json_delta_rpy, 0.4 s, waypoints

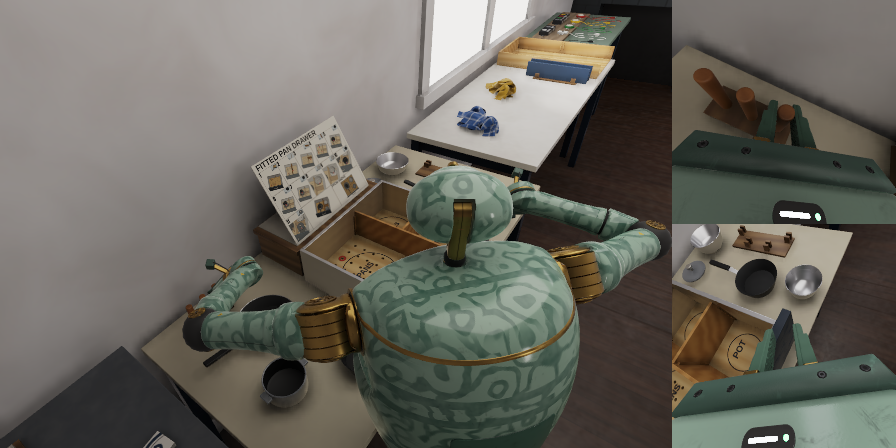R 551 -383 948, 70 -19 -69, -26 -97 0, 26. L 584 546 807, 45 62 -64, 81 -58 0, 19. Base. Camera -382 268 1768, 77 -11 -63, -20 -98 -8

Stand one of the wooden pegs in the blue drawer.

{"right": {"position": {"x": -0.2, "y": -0.1, "z": 0.1}}, "left": {"position": {"x": -11.6, "y": -80.1, "z": 115.4}, "rotation": {"roll": 0.0, "pitch": -0.1, "yaw": -9.7}, "grip": 0.00}, "base": {"forward": 0.1, "left": 0.0, "turn_left": 0.0}}
